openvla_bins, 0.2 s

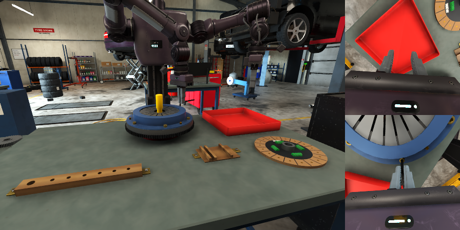R 43 -67 779, 4 95 32, -61 -23 76, 5. L 352 -137 732, 1 95 30, -45 27 -85, 37. Base. Camera 1135, -1 -96 -29

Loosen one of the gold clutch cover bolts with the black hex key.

128 126 127 128 128 128 0 128 128 128 128 128 128 85 128 128 128
